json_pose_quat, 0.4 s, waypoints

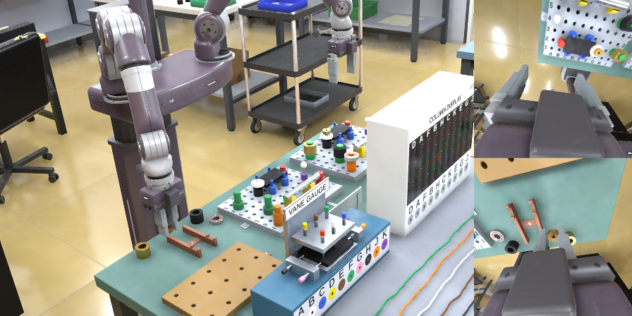R 437 -399 92, 0 0 -100, 0 -100 0, 22. L 403 423 216, 0 0 -100, 0 -100 0, 94. Base. Camera 1440 -1142 892, -63 63 -46, 74 67 -10
{"right": {"position": [0.437, -0.399, 0.092], "rotation": [0.002, 1.000, -0.001, 0.002], "gripper": 0.022}, "left": {"position": [0.403, 0.423, 0.216], "rotation": [0.000, 1.000, 0.000, -0.001], "gripper": 0.094}, "base": [0.000, 0.000, 0.000]}

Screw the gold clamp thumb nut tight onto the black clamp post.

{"right": {"position": [0.438, -0.254, 0.098], "rotation": [-0.003, 1.000, -0.002, 0.001], "gripper": 0.018}}
